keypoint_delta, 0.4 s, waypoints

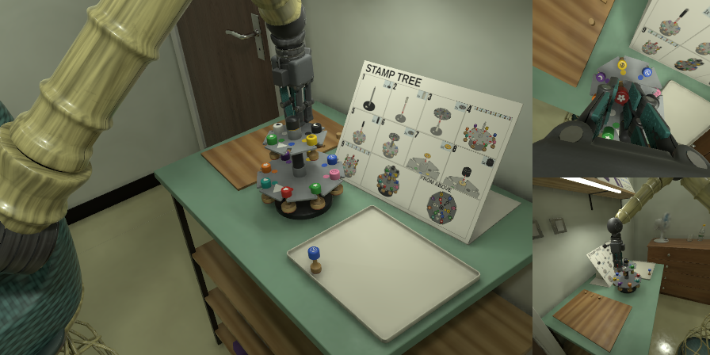R -10 565 1129, 0 100 1, 69 1 -72, 20. Base. Camera 779, -8 54 84, 99 15 0

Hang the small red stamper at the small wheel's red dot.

R500504500491500510511500489 B500500500
